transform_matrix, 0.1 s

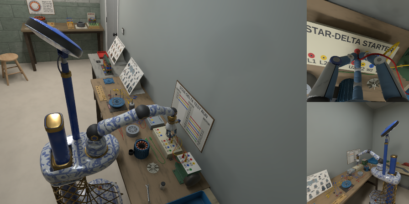R 661 14 106, 8 -6 -99, -23 -97 4, 5, tips 0 -10 147, 10 6 147, -9 5 147. Base. Camera -45 -969 1302, 37 72 -59, 92 -38 11
matrix: 0.969 -0.235 0.081 0.661 -0.230 -0.971 -0.060 0.014 0.093 0.040 -0.995 0.106; gripper: 0.005; thumb: 0.000 -0.010 0.147; index: 0.010 0.006 0.147; middle: -0.009 0.005 0.147
base: 0.000 0.000 0.000

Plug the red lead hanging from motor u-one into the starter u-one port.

matrix: 0.969 -0.234 0.081 0.661 -0.230 -0.971 -0.060 0.014 0.093 0.040 -0.995 0.099; gripper: 0.003; thumb: 0.000 -0.009 0.147; index: 0.007 0.004 0.146; middle: -0.008 0.006 0.147
